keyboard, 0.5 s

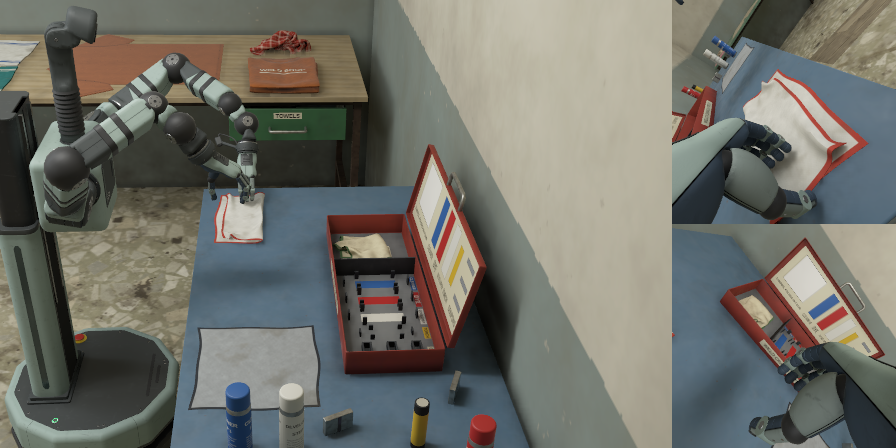R -224 894 1598, 0 100 0, 100 0 8, 52, tips 12 7 105, 18 72 105, 3 72 106, -11 72 102. L -235 1112 2001, 1 100 -2, -9 2 100, 47, tips 12 -10 104, 18 -69 106, 3 -69 105, -11 -69 102. Base. Camera 1132, 1 52 86, 100 -3 0

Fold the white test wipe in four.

R> d1 r2 s3 L> f1
